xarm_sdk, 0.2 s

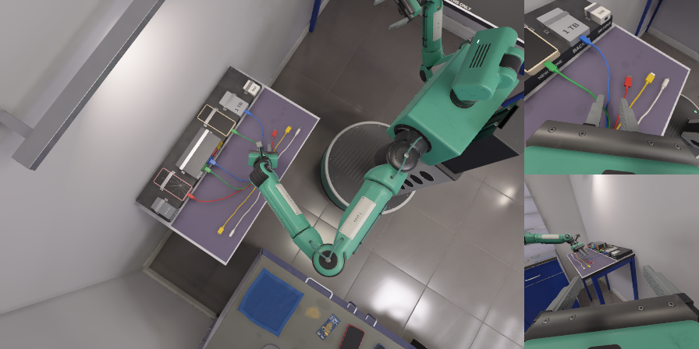R 440 -225 1055, 40 92 -7, 92 -40 -2, 110. L 465 460 910, 42 -54 -72, -80 -61 -1, 28. Base. Camera 243 712 2238, 11 -12 -99, -75 -66 -1
right.set_servo_cartesian([440.2, -224.6, 1054.8, -165.9, -85.8, 52.5])
right.set_gripper_position(850)
left.set_servo_cartesian([465.3, 460.1, 909.9, -179.4, -43.6, -53.1])
left.set_gripper_position(215)
base.move(0.0, 0.0, 0.0)

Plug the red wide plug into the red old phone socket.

right.set_servo_cartesian([440.2, -224.7, 1054.8, -165.8, -85.9, 52.4])
left.set_servo_cartesian([459.6, 424.8, 904.4, -179.8, -43.1, -59.0])
